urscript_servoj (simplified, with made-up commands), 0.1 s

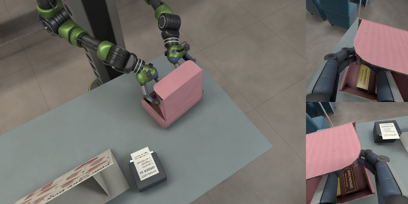R joints -15 -13 107 33 -36 80, 557 -104 169, 79 -13 -60, -19 -98 -3, 0, tips 0 -9 144, 12 6 145, -12 6 145. L joints -19 -13 106 27 -34 87, 553 89 169, 78 15 -60, 21 -98 3, 0, tips 0 8 144, 12 -6 145, -12 -6 145. Torso joints 728. Base. Camera 927 -395 1004, -40 28 -87, 64 77 -4
right: servoj([-0.2612, -0.2226, 1.8596, 0.5788, -0.6318, 1.3926])
right: rq_move(255)
right: set_thumb([0.000, -0.009, 0.144])
right: set_index([0.012, 0.006, 0.145])
right: set_middle([-0.012, 0.006, 0.145])
left: servoj([-0.3241, -0.2196, 1.8566, 0.4749, -0.5925, 1.5181])
left: rq_move(255)
left: set_thumb([0.000, 0.008, 0.144])
left: set_index([0.012, -0.006, 0.145])
left: set_middle([-0.012, -0.006, 0.145])
set_torso([0.728])
set_base([0.000, 0.000, 0.0000])

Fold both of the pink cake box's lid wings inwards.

right: servoj([-0.2821, -0.2890, 1.7988, 0.8027, -0.4351, 1.1066])
right: set_thumb([0.000, 0.004, 0.137])
right: set_index([0.012, -0.009, 0.138])
right: set_middle([-0.012, -0.002, 0.141])
left: servoj([-0.3434, -0.2846, 1.7909, 0.7080, -0.3902, 1.2151])
left: set_thumb([0.000, -0.006, 0.137])
left: set_index([0.012, 0.008, 0.139])
left: set_middle([-0.012, 0.003, 0.141])
set_base([0.000, 0.000, 0.0001])
